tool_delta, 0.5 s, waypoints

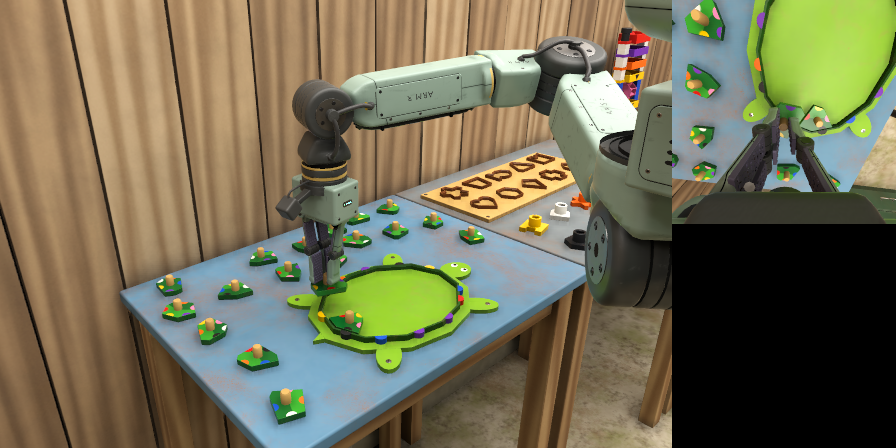R -25 419 758, -1 100 1, 74 1 -67, 11. Base. Camera 497, -1 41 91, 100 3 0

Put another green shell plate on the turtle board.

R501519521498500500497 B499500500
